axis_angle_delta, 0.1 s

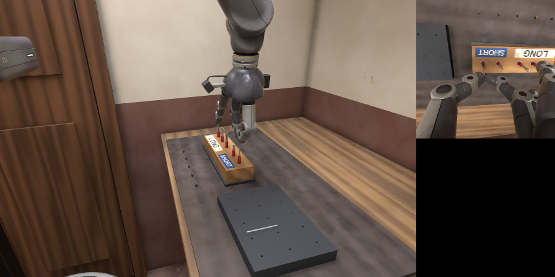R 638 -25 150, 0 12 -99, 3 99 12, 0, tips 0 -13 175, 30 99 175, 0 9 178, -30 100 175. Camera 399 -584 397, 24 89 -40, 96 -27 -3

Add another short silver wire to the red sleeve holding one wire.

position: 0.0 0.3 -0.1; thumb: 0.0 0.6 -0.2; index: 0.0 0.0 0.0; middle: 0.0 -0.9 -0.4; ring: 0.0 0.0 0.0
